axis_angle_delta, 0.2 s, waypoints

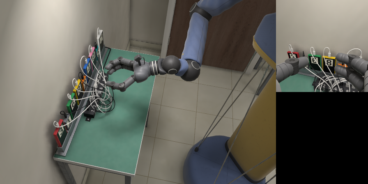R 679 -363 1057, 90 -35 -25, -38 -92 -8, 60, tips 0 -42 167, 15 40 169, -15 41 169. Base. Camera 896 324 1889, -28 -54 -79, -91 41 4

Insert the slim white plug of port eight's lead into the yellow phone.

done
